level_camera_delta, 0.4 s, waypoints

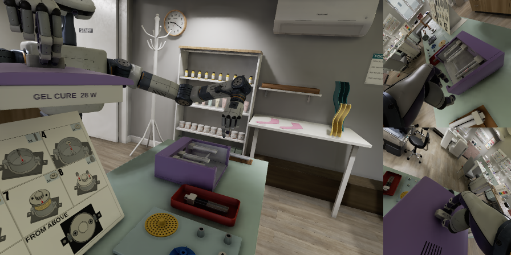R -275 7 431, 0 100 0, 70 0 -71, 12, tips 14 32 124, 22 59 125, 5 59 125, -10 43 56, -22 42 51. L 171 256 876, 0 100 -1, 42 0 91, 23, tips 15 -20 124, 15 -74 125, 7 -44 74, -10 -40 66, -21 -39 60. Base. Camera 1199, 3 27 96, 100 -9 0

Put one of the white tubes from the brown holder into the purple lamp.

R500499500500500500488t503527490i498484493m500487493r500500500l500500500 L530533571500501500499t500500500i500500500m500500500r500500500l500500500 B500500500
